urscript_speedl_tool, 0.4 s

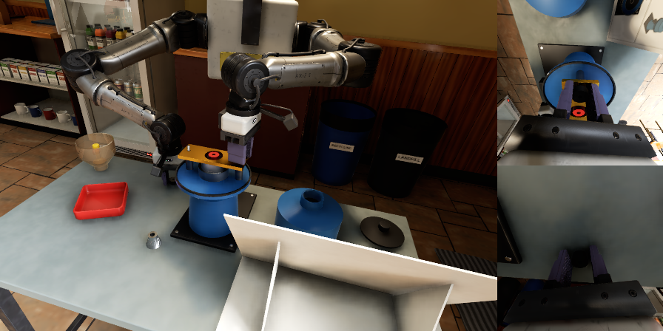R -201 534 729, 0 100 0, -100 0 -5, 32. L 2 325 551, 0 100 0, -39 0 -92, 24. Camera 552, 3 54 84, 100 -6 0

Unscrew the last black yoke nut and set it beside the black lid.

speedl(in_tool([0.000, 0.000, 0.000, 0.00, 0.00, 0.00]), a=5) # right
rq_move(169) # right
speedl(in_tool([0.000, 0.000, 0.000, -0.01, 0.01, -1.94]), a=5) # left
rq_move(217) # left
